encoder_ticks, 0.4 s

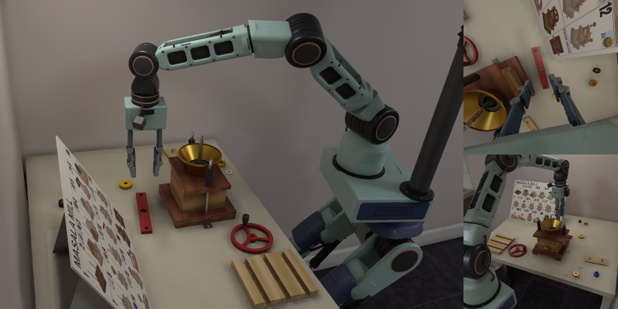R joints -22 46 -32 68 23 72 -105, 634 44 147, -1 0 -100, 100 10 -1, 44. Torso joints 304. Camera 648 1057 783, -19 -85 -50, -98 16 11
1801,2574,1686,2824,2315,2871,854,44,304

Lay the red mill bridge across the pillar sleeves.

1800,2621,1694,2876,2347,2774,829,44,304
